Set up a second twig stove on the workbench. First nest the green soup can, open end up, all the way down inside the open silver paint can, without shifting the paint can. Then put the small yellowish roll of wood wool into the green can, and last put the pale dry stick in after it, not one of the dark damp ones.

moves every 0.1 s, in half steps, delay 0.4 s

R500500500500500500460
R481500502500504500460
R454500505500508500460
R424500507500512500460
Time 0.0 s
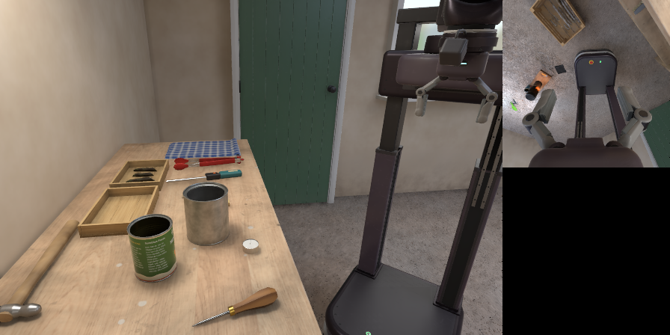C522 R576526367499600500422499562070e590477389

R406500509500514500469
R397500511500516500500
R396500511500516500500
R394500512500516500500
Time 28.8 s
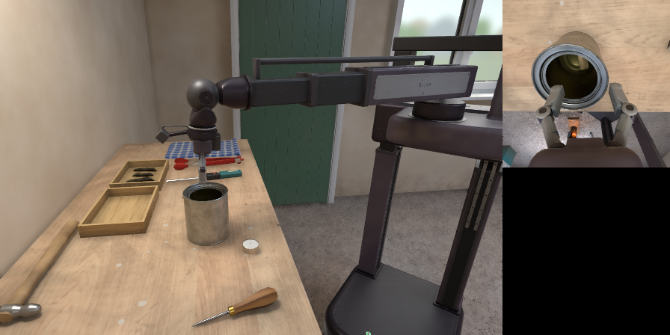C522 R468573424491600498484500599059e496524431

R471476587495502533500
R474474588496500535500
R476472585495500533500
R482474572496502526500
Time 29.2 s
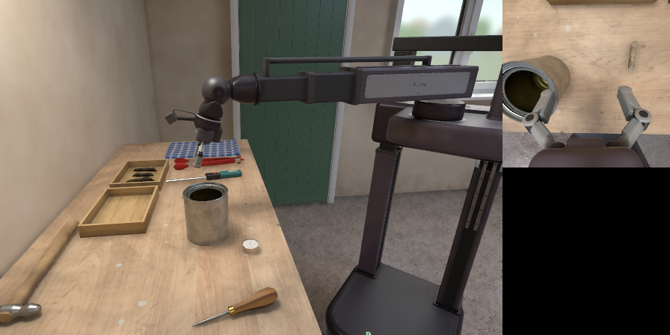C522 R462570443467594494484500599070e502524449

R486480552498502521500
R492488527499500512500
hold
hold
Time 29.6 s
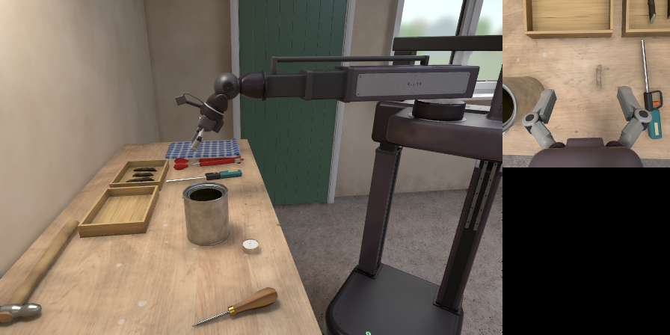C522 R457565462445583491485501599070e508524467

hold
hold
R500502500
R500506500
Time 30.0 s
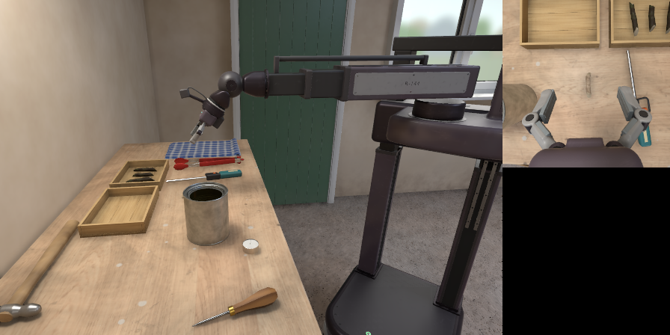C522 R456562467439579490485500599070e510524474

R500516500e502518499
R500528500e502530499
R500540500e499538498
R500550500e497544499
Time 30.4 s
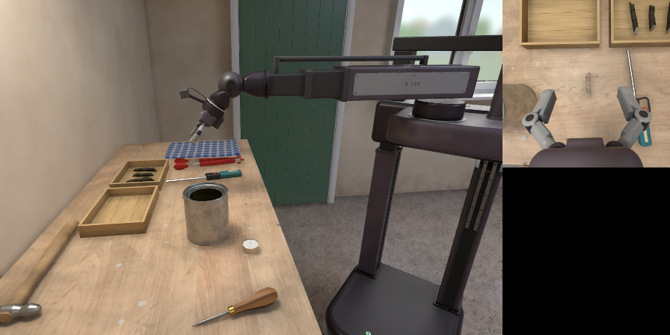C522 R456563467439579491485500599070e510524474

R500556500e495544498
R500554500e497544497
R500554500e499544498
R500550500e499542498
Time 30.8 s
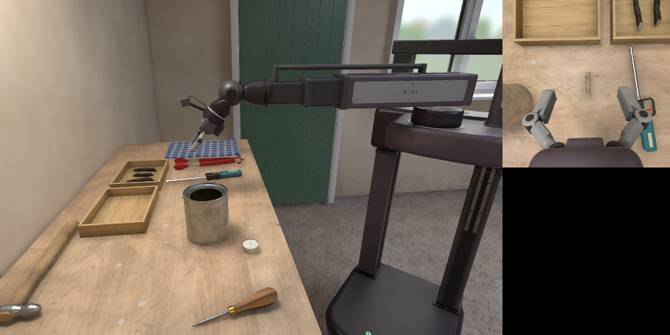C522 R456570467440579491485500599070e510530474

R500552500e499542498
R500552500e499542498
R500552500e499544498
R500550500e502542499
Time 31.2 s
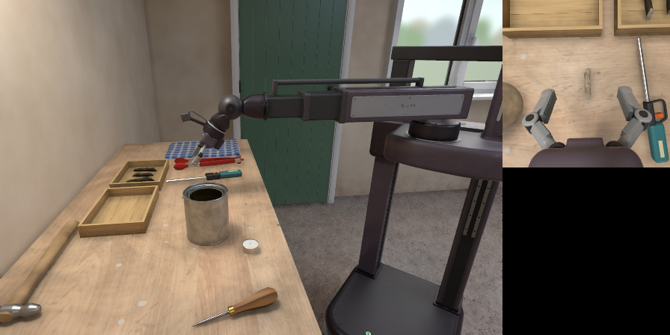C522 R456580467441580491485500599070e510540474

R500552500e499544498
R500550500e499544498
R500552500e499544498
R500550500e501544497
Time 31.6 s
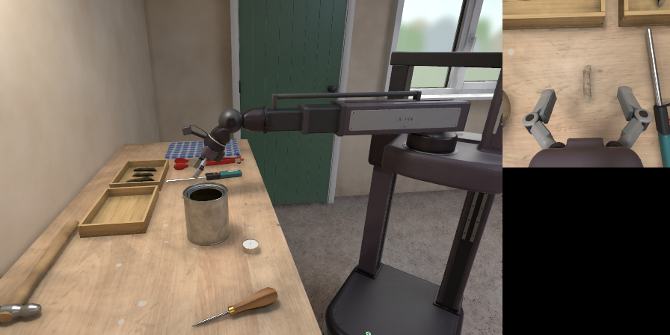C522 R456590467441580491485500599070e510550474

R500544500e504542498
R500534500e506540499
R500520500e504524498
hold
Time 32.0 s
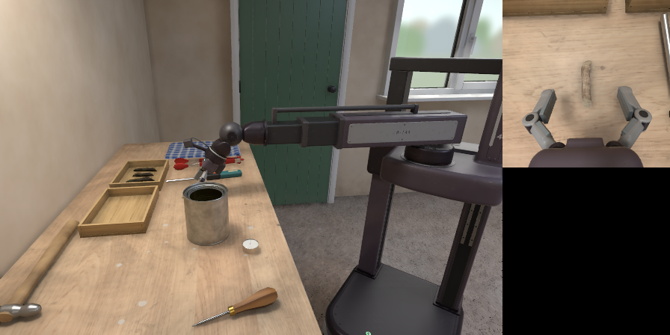C522 R456600467441580491485500599070e510560474

hold
R500498500500500500460
R499500498500500500460
R499500498500500500460
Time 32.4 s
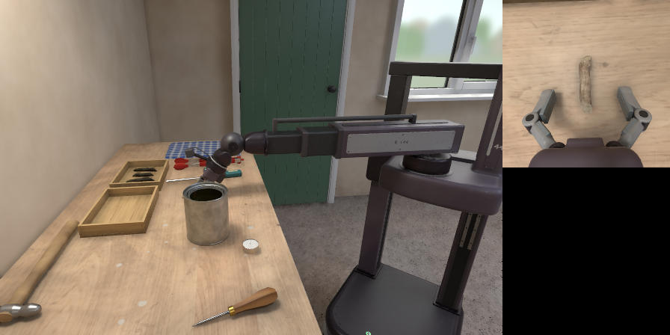C522 R456606467439579491485500599070e510568474

R500500500500500500460
R500500500500500500460
hold
R500500500
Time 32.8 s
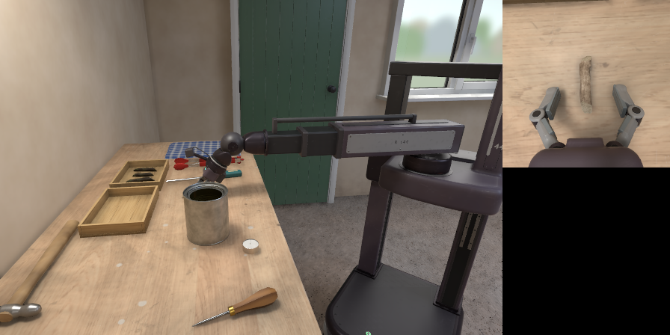C522 R456606467439579491485500599056e510568474

R500500500500500500494
hold
R500500500500500500494
hold
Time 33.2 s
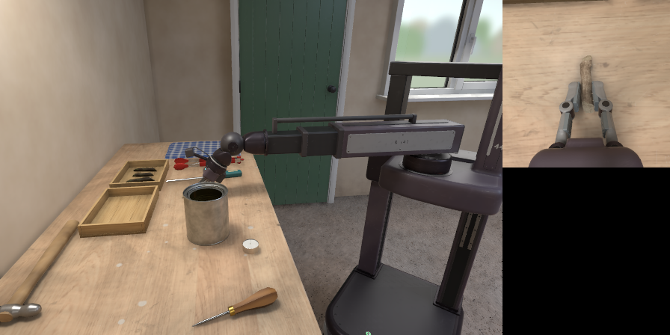C522 R456606467439579491485500599014e510568474

hold
R500494500
R500484500e502484499
R500472500e502474499
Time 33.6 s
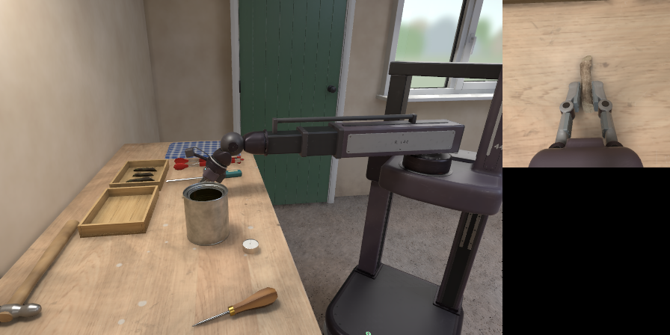C522 R456606467439579491485500599013e510568474

R500462500e502464499
R500452500e503458501
R500444500e507456501
R500442500e507456501
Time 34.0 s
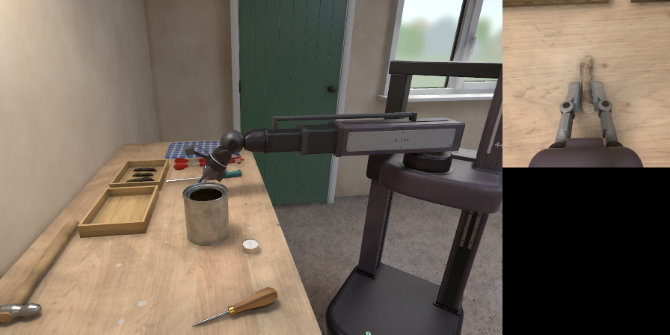C522 R456605467439579491485500599013e510566474

R500444500e504456500
R500448500e502458499
R500450500e500458500
R500446500e502456499
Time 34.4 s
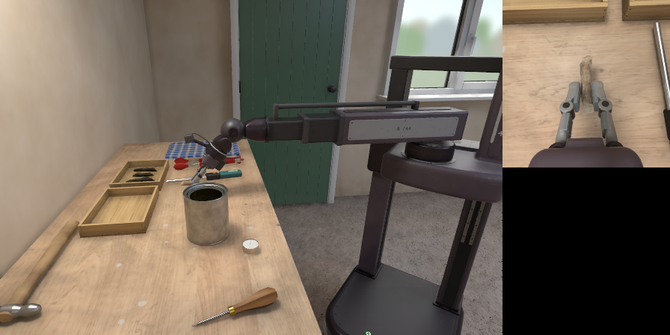C522 R456594467438578490485500599013e511557474

R500446500e502456499
R500448500e502456499
R499446498e502456499
R499448498e500458500
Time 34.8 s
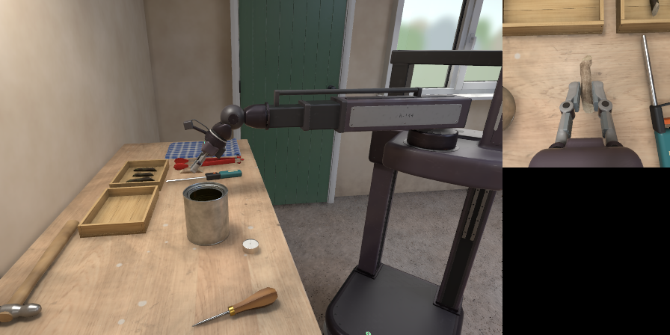C522 R456584467438578490485500599013e511547474

R500446500e503456501
R500448500e503456501
R500448500e500456500
R500448500e502456499
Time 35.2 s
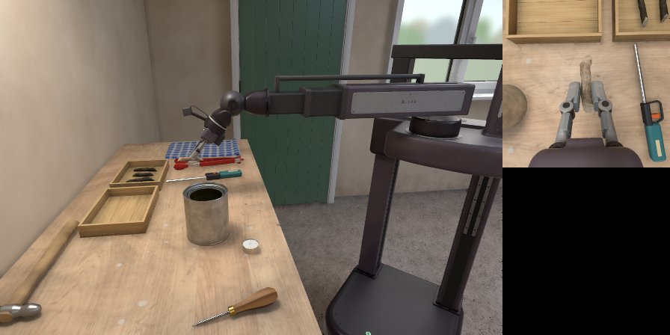C522 R456574467438578490485500599013e511537474

R500450500e500456500
R500458500e496458500
R500472500e496468500
R500486500e498486501
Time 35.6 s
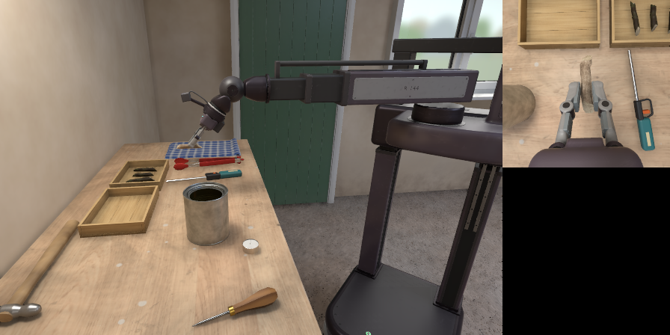C522 R456564467438578490485500599013e511527474

Re500498500
hold
hold
R500502496
